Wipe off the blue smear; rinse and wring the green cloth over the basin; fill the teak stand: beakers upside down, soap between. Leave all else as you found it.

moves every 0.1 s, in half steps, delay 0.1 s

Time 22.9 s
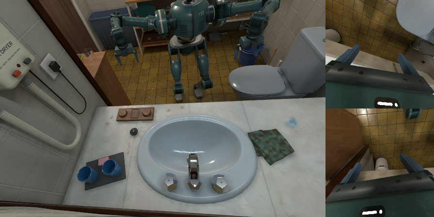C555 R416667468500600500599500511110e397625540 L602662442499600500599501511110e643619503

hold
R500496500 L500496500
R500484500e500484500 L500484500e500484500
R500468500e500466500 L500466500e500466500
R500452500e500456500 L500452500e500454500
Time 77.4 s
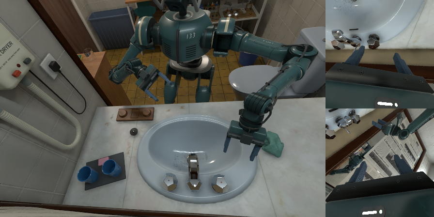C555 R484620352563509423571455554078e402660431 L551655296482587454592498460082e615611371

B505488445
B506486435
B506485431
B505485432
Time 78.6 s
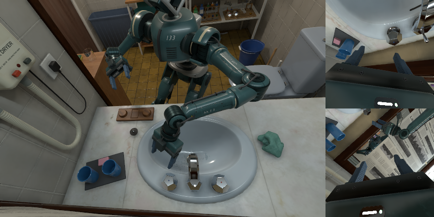C555 R434620372530509405586455523078e387660476 L475655295466587464571498429082e563611341

B511489436
B512488432
B511488434
B510489440
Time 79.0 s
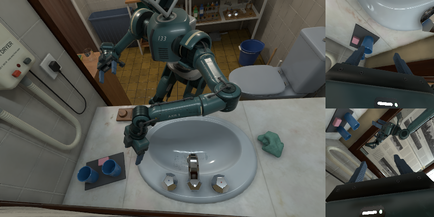C555 R413620385514509401589455508078e385660495 L440656302461587471557498418082e535611332

B508491452
B505494469
B502498487
hold
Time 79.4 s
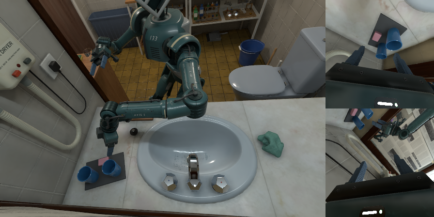C555 R398620398499509400589455495078e386660512 L413656313457587477545498411082e511611329

hold
hold
hold
R507496495496498501500 L498504490498498502500
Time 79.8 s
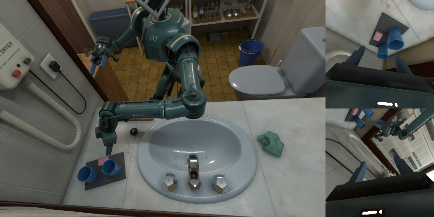C555 R398620398499509400589455495078e386660512 L413656313457587477545498411082e511611329

R518490486490498500500 L497508476499496504500
R532482475480496502500 L493516454496494509500
R544474467470494502500 L490520437494490513500
R552472461466492503500 L488524427493488516500
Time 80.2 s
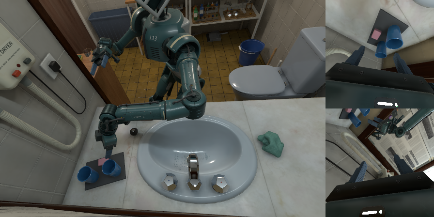C555 R401618396501501400589455500078e388663508 L412657308455585474547498412082e511613329

R550472462468492502500 L488524427495490515500
R537478472476494503500 L491518445496492511500
R523486483484496501500 L493510467495494507500
R511494494 L495504487
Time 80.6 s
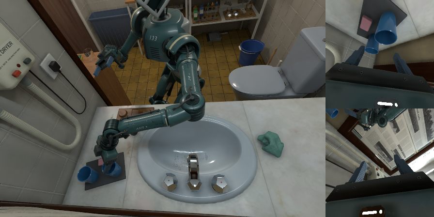C555 R411613388506480402590459514078e395672498 L409662294449580468553500415082e510616329

L499502496
hold
hold
L500510500
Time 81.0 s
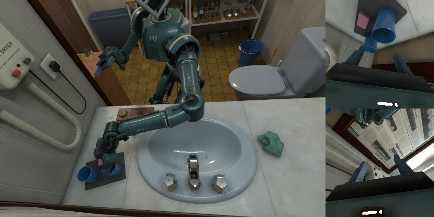C555 R412612388507477403590459516078e397673496 L409663292448578466554500416082e510616329

L500524500
L500548498
L500562498
L500564500e494512499
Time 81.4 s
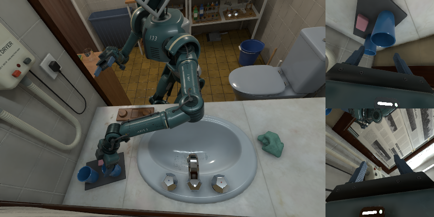C555 R412612388507477403590459516078e397673496 L409667292448578466555500416082e510618328

L500554500
L500536500
L500524500
L500510500
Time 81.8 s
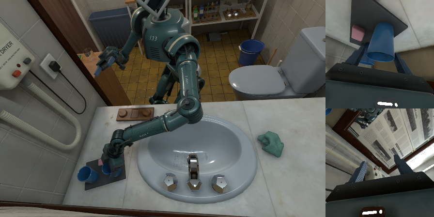C555 R412612388507477403590459516078e397673496 L409679291448578466554499416082e508620329

L500504500
hold
L500500500500500500497
hold
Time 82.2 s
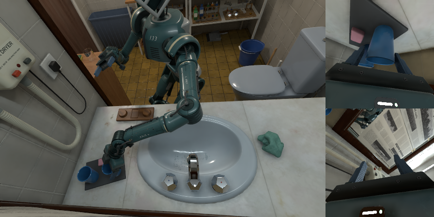C555 R412612388507477403590459516078e397673496 L409680291448578466554499416082e508621329

L500500500500500500497
L500500500500500500497
L500500500500500500497
L500500500500500500497
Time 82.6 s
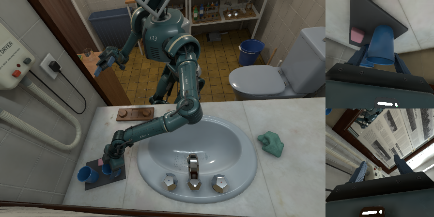C555 R412612388507477403590459516078e397673496 L409680291448578466554499416076e508621329

L500500500500500500497
L500500500500500500497
L500500500500500500497
L500500500500500500497
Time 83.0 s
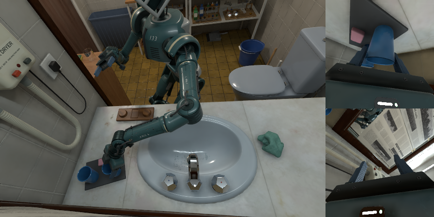C555 R412612388507477403590459516078e397673496 L409680291448578466554499416070e508621329

L500500500500500500497
L500500500500500500497
hold
hold
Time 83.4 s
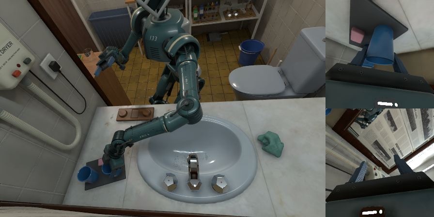C555 R412612388507477403590459516078e397673496 L409680291448578466554499416067e508621329

hold
hold
L500478500
L500452502502500500500
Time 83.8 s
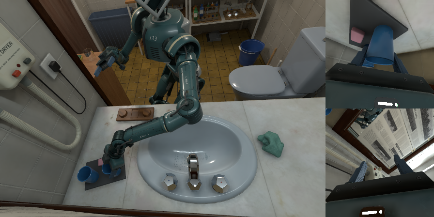C555 R412612388507477403590459516078e397673496 L409680291448578466554499416067e508621329

L502422510508500500500
L503410524516498501500
L504416550533494502500
L506432574547492501500
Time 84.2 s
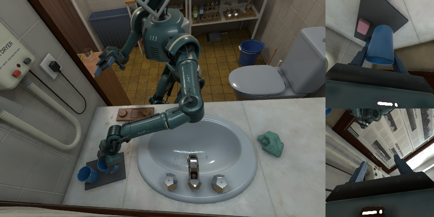C555 R412612388507477403590459516078e397673496 L409667294448580470555505417067e510617328

L509440588555492501500e506480501
L507440590558492503500e506482501
L507440590560492503500e506488501
L508440592560492503500e508496500
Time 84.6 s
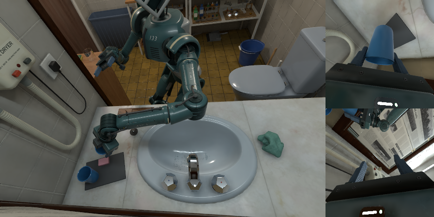C555 R412612388507477403590459516078e397673496 L411653311447585498559535427067e512613329

L508438592560492503500e508496500
L508438592560492503500e508496500
L507436590560492503500
L507436590560492503500
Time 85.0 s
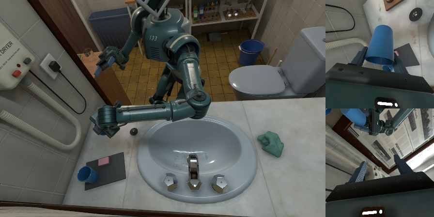C555 R412612388507477403590459516078e397673496 L412640330445578530561562451067e514612329

L507434588559492501500
L507434586559492501500
L506436582557494501500
L506440574551494502500
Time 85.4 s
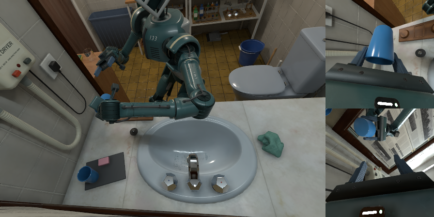C555 R412612388507477403590459516078e397673496 L414626348441558556562577485067e517613329

L504454554539494503500
L503470534525496501500
L501486516513498502500
L499496504504500501500
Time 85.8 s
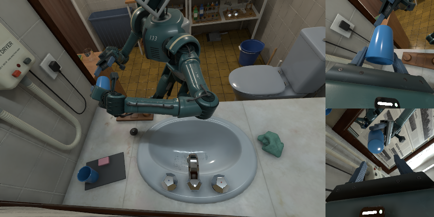C555 R412612388507477403590459516078e397673496 L415616360438540568561578510067e520615329

hold
hold
R502500489
R504502477
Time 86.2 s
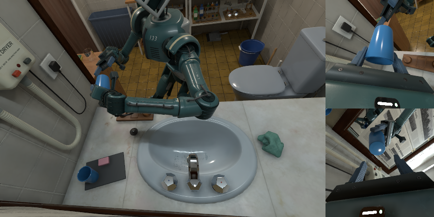C555 R412612388507477403590459516078e397673496 L415616361438538569561578512067e520615329

R506504458
R508504446
R509502441502498500500
R509502443
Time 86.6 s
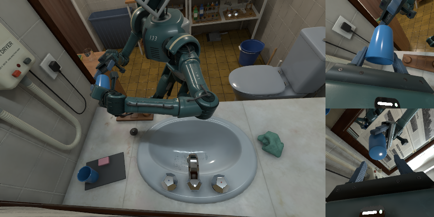C555 R413612380507477403590459516078e398673489 L415616361438538569561578512067e520615329

R507502452
R506502460
R505500473
R503500485
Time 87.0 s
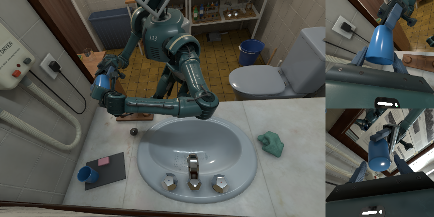C555 R415613369508478403590459517078e400671480 L415616361438538569561578512067e520615329

R501500494
hold
R500500500
R500500500500500500497
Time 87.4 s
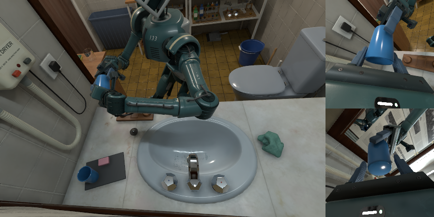C555 R415613367508478403590459516078e401671478 L415616361438538569561578512067e520615329

hold
hold
R500500500500500500497
hold
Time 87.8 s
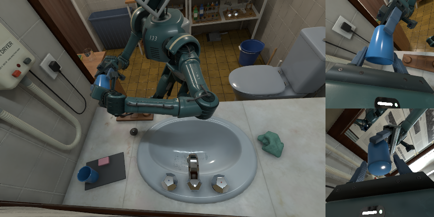C555 R415613367508478403590459516075e401671478 L415616361438538569561578512067e520615329

R500500500500500500497
hold
R500500502500500500497
hold
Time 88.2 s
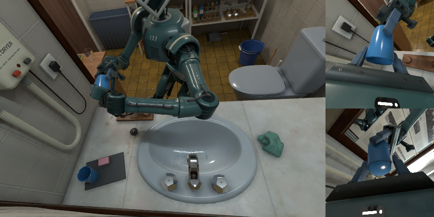C555 R415613367508478403590459516069e401671478 L415616361438538569561578512067e520615329

R500500500500500500497
hold
R500500500500500500497
hold
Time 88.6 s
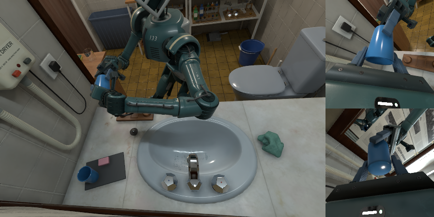C555 R415613367508478403590459516063e401671478 L415616361438538569561578512067e520615329

R500500500500500500497
hold
hold
hold
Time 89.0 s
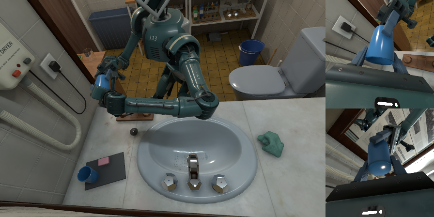C555 R415613367508478403590459516059e401671478 L415616361438538569561578512067e520615329

hold
L500500502500500500516
hold
L500500500
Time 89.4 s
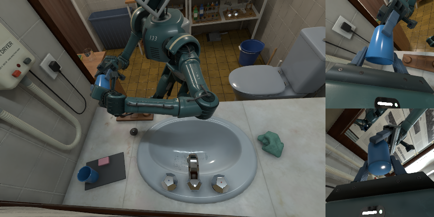C555 R416613367508478403590459516059e401671478 L415616361438538569561578512071e520615329

hold
L502500487
L506500468
R504504501502500502500 L507506442496500499500e498494500
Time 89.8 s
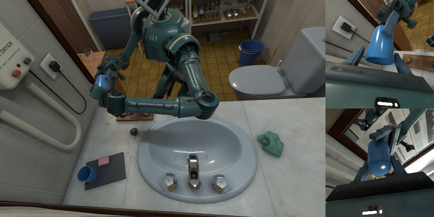C555 R415613367508478403590459516059e401671478 L415616360438538569561578511083e520615329

R508514500509498504500 L506514415489500498500e492490500
R517532503522498508500 L492528406477500496500
R530552506539496513500 L473548412460500494500
R539566511550494515500 L458562421447502492500
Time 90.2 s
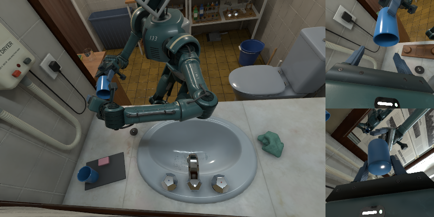C555 R417616367509486401591460514059e399670479 L416618345439544565562578505083e518614329

R539574513554492518500 L453564424441502491500
R542576514554492518500 L452564422441500491500
R542574514554492518500 L452564422441500489500
R542574516554492518500 L452564422441500489500
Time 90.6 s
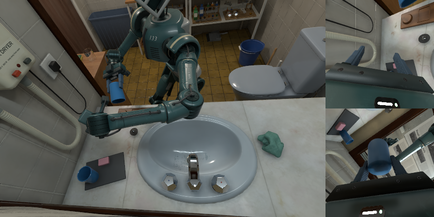C555 R426631370513524404595468505059e392660478 L407631328443569544567570476083e506611329

R540574517554492518500 L452562420439500491500e449486508
R538572519554494518500 L451560418439500491500
R539570521554494518500 L451556418439500491500
R537570521556492518500 L450558420441500491500
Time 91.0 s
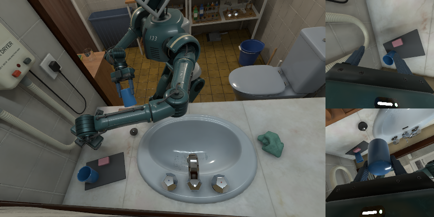C555 R434646373513560421598479500059e390650470 L397644311449585511571549450083e494609331

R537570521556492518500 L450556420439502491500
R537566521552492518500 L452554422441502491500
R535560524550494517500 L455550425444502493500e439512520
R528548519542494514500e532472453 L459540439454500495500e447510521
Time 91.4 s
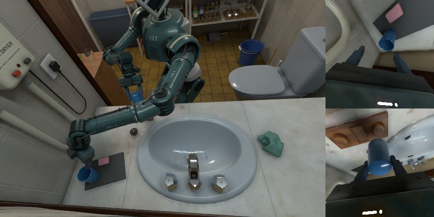C555 R442661378506587452600492500059e395642457 L387656294455586475573520435083e482610334

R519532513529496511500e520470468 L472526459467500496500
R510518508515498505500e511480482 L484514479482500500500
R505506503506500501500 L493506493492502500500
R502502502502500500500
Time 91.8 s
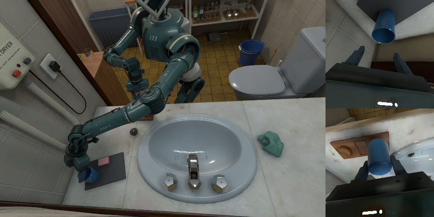C555 R446669381500596473600500502059e399637450 L382662285458579455574501432083e474613337

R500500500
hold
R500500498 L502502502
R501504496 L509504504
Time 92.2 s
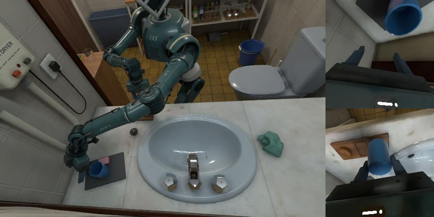C555 R446669381500597474600500502059e400637450 L381662285458578454573500432083e473613337

R502510491 L520510506
R505516485 L533516512
R505522483 L542522514
R505524483 L544524516
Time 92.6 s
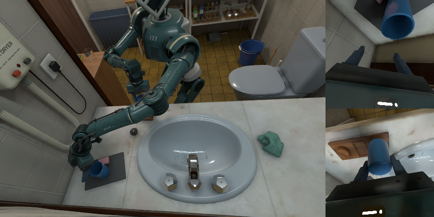C555 R447671379500596474600500502059e401638449 L385665286458578454573499432083e478613335

R504524487 L537528513
R502522489 L526532509
R503522493 L513536506
R500522498 L505536503
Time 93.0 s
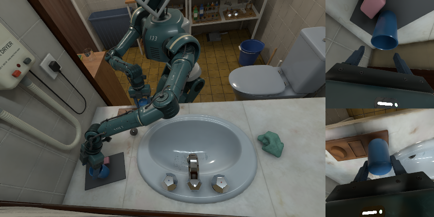C555 R448676376500596474600500502059e402640448 L393670289458578454573499432083e487614332

R500520500 L502536502e496510501
R500518500 L500534500e492508502
R500516500 L500528500e492506502
R500512500 L500520502
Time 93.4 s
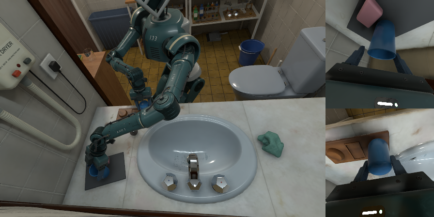C555 R448680376500596474600500502059e403642449 L393677289458578454573500432083e487616332

R500506500 L500510500
hold
hold
hold
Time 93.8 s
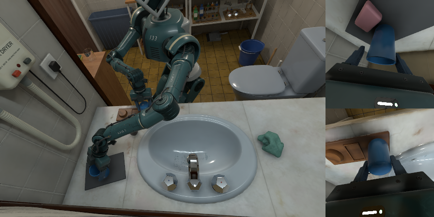C555 R448682376500596473600500502059e403642449 L393680289458578454573499432083e486617332

R500504500500500500519 L500498500500500500497
hold
L500500500500500500497
L500500500500500500497
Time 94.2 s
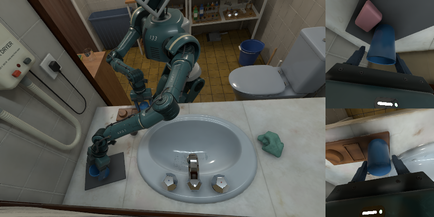C555 R448682376500596473600500502072e403643449 L393680289458578454573499432080e486617332

L500500500500500500497
L500500500500500500497
L500500500500500500497
L500500500500500500497
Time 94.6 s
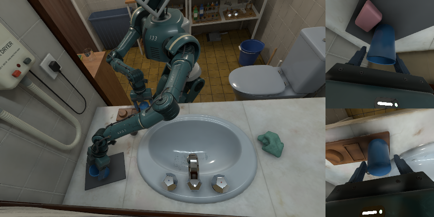C555 R448682376500596473600500502078e403643449 L393680289458578454573500432074e486617332

L500500500500500500497
L500500500500500500497
L500500500500500500497
L500500500500500500497
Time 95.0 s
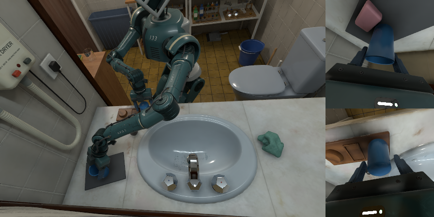C555 R448682376500596473600500502078e403643449 L393680289458578454573499432068e486617332

hold
hold
hold
hold
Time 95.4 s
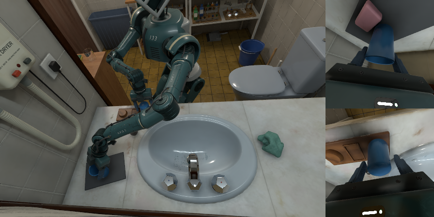C555 R448682376500596473600500502078e403643449 L393680289458578454573499432067e486617332

R500478502 L500480500
R500454502 L500456502502500502500
R496424503495500497500 L502426510507498503500
R490408502487502494500 L507412523515498501500
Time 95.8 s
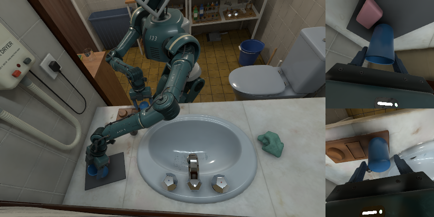C555 R448678376500596473600500502078e403641449 L393676289458578455573500432067e487615332

R476412505470504492500 L514416550531500504500
R465426507457506486500 L523430575546500507500
R459432508448508482500 L527440588555500510500e547484493
R457432508446508482500 L527442595557500509500e546486495
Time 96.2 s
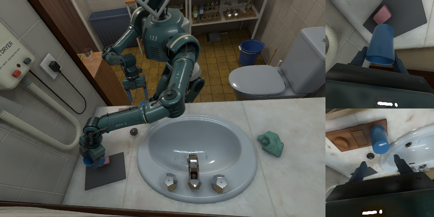C555 R443660377505589455600494500078e395638455 L396659299455585471573517434067e494610330

R457432510444508482500 L527442597559498509500e542492496
R455432511444506482500 L527440597559498509500
R454430513446506482500 L527438597559500509500
R454430513446508482500 L527436597561500509500
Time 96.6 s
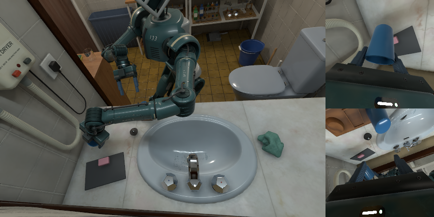C555 R434645379512563423598481499078e387647472 L402647318449586506571546448067e503608329

R456428513444508482500e500552575 L529436594561498509500
R454428515444508482500 L528436592561498509500
R452428517446508482500 L528434592559500509500
R453428519446506482500 L526434593559500509500
